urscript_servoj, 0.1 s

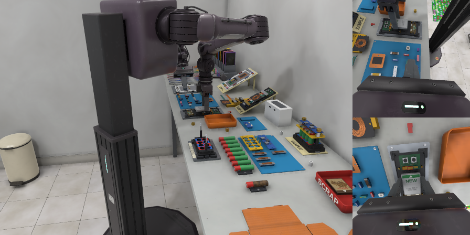R joints 85 16 -109 103 -70 -9 30, 377 -17 890, 0 0 -100, -55 -83 0, 49. L joints 101 46 -136 90 -42 50 -165, 425 189 934, -38 -57 -73, -83 56 0, 0. Torso joints 802. Base. Camera -562 -950 1391, 58 72 -39, 77 -64 -3
servoj([1.4872, 0.2738, -1.9102, 1.7932, -1.2294, -0.1569, 0.5208]) # right
rq_move(141) # right
servoj([1.7663, 0.8003, -2.3681, 1.5645, -0.7353, 0.8749, -2.8856]) # left
rq_move(255) # left
set_torso([0.802])
set_base([0.000, 0.000, 0.0000])

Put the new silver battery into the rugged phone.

servoj([1.4822, 0.2729, -1.9136, 1.7881, -1.2247, -0.1605, 0.5164]) # right
rq_move(164) # right
set_base([0.000, 0.000, -0.0001])
